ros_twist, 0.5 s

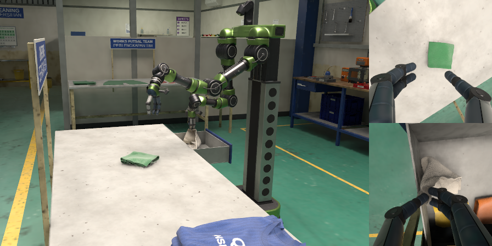R 359 -194 785, 0 0 -100, -1 100 0, 0, tips 0 -13 144, 12 4 146, -12 2 146. L 796 396 1052, 10 12 -99, 64 75 16, 56, tips 0 37 145, 12 -36 147, -12 -36 147. Base. Camera 1231 2202 1441, -31 -92 -23, -95 32 1

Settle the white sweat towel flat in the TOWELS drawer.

right_twist: {linear: {x: -0.012, y: 0.047, z: -0.030}, angular: {x: 0.01, y: 0.00, z: 0.04}}
right_gripper: {position: 0.000}
right_thumb: {thumb_x: 0.000, thumb_y: 0.000, thumb_z: 0.000}
right_index: {index_x: 0.000, index_y: 0.000, index_z: 0.000}
right_middle: {middle_x: 0.000, middle_y: 0.000, middle_z: 0.000}
left_twist: {linear: {x: 0.000, y: 0.000, z: 0.000}, angular: {x: 0.00, y: 0.00, z: 0.00}}
left_gripper: {position: 0.057}
left_thumb: {thumb_x: 0.000, thumb_y: 0.000, thumb_z: 0.000}
left_index: {index_x: 0.000, index_y: 0.000, index_z: 0.000}
left_middle: {middle_x: 0.000, middle_y: 0.000, middle_z: 0.000}
cmd_vel: {linear: {x: 0.000, y: 0.000}, angular: {z: 0.000}}
